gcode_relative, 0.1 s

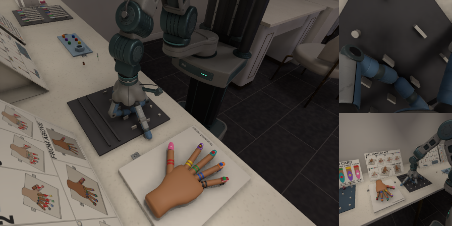R 531 0 -3, -1 -3 -100, 96 -27 0, 2, tips 0 -10 128, 126 0 136, 0 11 128, -125 0 137. Base. Camera 860 379 510, -60 -38 -70, -61 79 9

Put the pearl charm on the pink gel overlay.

G91 G1 X0.1 Y0.2 Z10.7 A0.0 B0.0 C0.0 S0.0
M100 (thumb) 0.0 -0.3 1.0
M100 (ring) -0.2 0.0 -1.2
